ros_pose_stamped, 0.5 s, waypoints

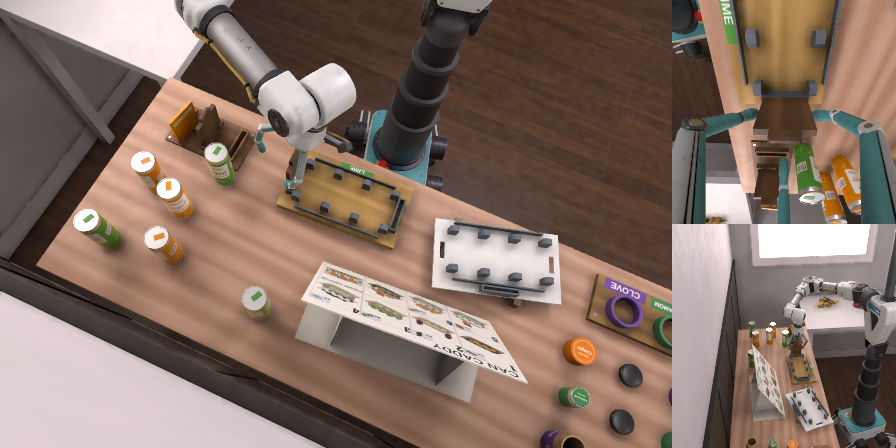R 417 -311 95, -4 -26 -96, 77 -62 14, 88, tips 0 -48 201, 40 28 200, -48 27 199. Base. Camera 871 -183 991, -35 1 -94, -18 98 7
pose: {position: {x: 0.4165, y: -0.3112, z: 0.0953}, orientation: {x: 0.898, y: 0.418, z: -0.074, w: 0.113}}
gripper: {position: 0.0881}
thumb: {thumb_x: 0.0000, thumb_y: -0.0479, thumb_z: 0.2006}
index: {index_x: 0.0399, index_y: 0.0275, index_z: 0.2003}
middle: {middle_x: -0.0477, middle_y: 0.0274, middle_z: 0.1994}
base: {forward: 0.0000, left: 0.0000, turn_left: 0.000}

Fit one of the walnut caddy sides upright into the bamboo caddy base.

pose: {position: {x: 0.4161, y: -0.3113, z: 0.0935}, orientation: {x: 0.898, y: 0.418, z: -0.075, w: 0.114}}
gripper: {position: 0.1057}
thumb: {thumb_x: 0.0000, thumb_y: -0.0596, thumb_z: 0.1997}
index: {index_x: 0.0506, index_y: 0.0311, index_z: 0.1991}
middle: {middle_x: -0.0508, middle_y: 0.0289, middle_z: 0.1994}
base: {forward: 0.0000, left: 0.0001, turn_left: 0.000}
